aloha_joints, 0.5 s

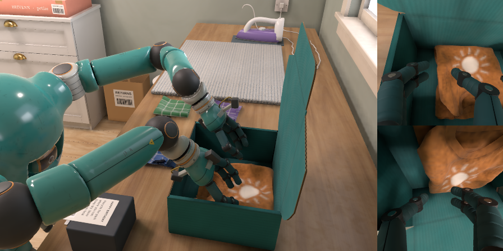R joints 135 61 -85 98 71 -61 -20, 696 -62 847, 64 22 -74, -15 97 16, 40, tips 0 -30 146, 12 27 147, -12 27 147. L joints 128 62 -73 99 -116 75 -21, 694 103 852, 66 -7 -75, -4 -100 6, 39, tips 0 29 145, 12 -27 146, -12 -28 147. Torso joints 231. Base. Camera 728 -644 1382, -20 83 -53, 97 23 0
[2.239, 1.075, -1.283, 1.727, -2.020, 1.313, -0.359, 0.31, 0.000, 0.029, 0.145, 0.012, -0.027, 0.146, -0.012, -0.028, 0.147, 2.361, 1.070, -1.481, 1.705, 1.231, -1.056, -0.354, 0.32, 0.000, -0.030, 0.146, 0.012, 0.027, 0.147, -0.012, 0.027, 0.147, 0.231, 0.000, 0.000, 0.000]

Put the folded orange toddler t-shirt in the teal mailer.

[2.241, 1.054, -1.281, 1.705, -2.020, 1.314, -0.365, 0.33, 0.000, 0.029, 0.145, 0.012, -0.027, 0.146, -0.012, -0.035, 0.146, 2.359, 1.048, -1.477, 1.685, 1.229, -1.058, -0.355, 0.33, 0.000, -0.032, 0.145, 0.012, 0.027, 0.147, -0.012, 0.027, 0.147, 0.231, 0.000, 0.000, 0.000]
